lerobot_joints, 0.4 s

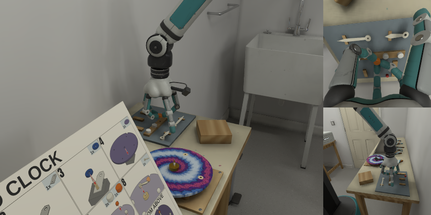R joints -11 59 82 0 38 -23, 658 111 43, 0 0 -100, 83 56 0, 14, tips 0 -15 132, 105 -34 135, 9 12 132, -9 12 133, -104 -34 137. Torso joints 835. Base. Camera 193 906 524, 45 -78 -43, -86 -50 1
{"j1.pos": -10.5, "j2.pos": 59.3, "j3.pos": 82.2, "j4.pos": -0.2, "j5.pos": 38.3, "j6.pos": -23.1, "grip.pos": 9, "thumb_x.pos": 0.0, "thumb_y.pos": -14.9, "thumb_z.pos": 131.9, "index_x.pos": 105.0, "index_y.pos": -34.4, "index_z.pos": 135.1, "middle_x.pos": 8.8, "middle_y.pos": 12.2, "middle_z.pos": 132.0, "ring_x.pos": -9.0, "ring_y.pos": 12.5, "ring_z.pos": 132.8, "little_x.pos": -104.3, "little_y.pos": -33.8, "little_z.pos": 136.7, "t1.pos": 834.8, "forward.pos": 0.0, "left.pos": 0.0, "turn_left.pos": 0.0}

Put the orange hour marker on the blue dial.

{"j1.pos": -19.0, "j2.pos": 56.2, "j3.pos": 86.1, "j4.pos": 0.0, "j5.pos": 37.9, "j6.pos": -33.5, "grip.pos": 8, "thumb_x.pos": 0.0, "thumb_y.pos": -14.1, "thumb_z.pos": 131.4, "index_x.pos": 105.1, "index_y.pos": -34.4, "index_z.pos": 135.0, "middle_x.pos": 9.0, "middle_y.pos": 12.0, "middle_z.pos": 131.3, "ring_x.pos": -8.6, "ring_y.pos": 11.4, "ring_z.pos": 132.1, "little_x.pos": -108.3, "little_y.pos": -35.0, "little_z.pos": 132.4, "t1.pos": 834.7, "forward.pos": 0.0, "left.pos": 0.0, "turn_left.pos": 0.0}
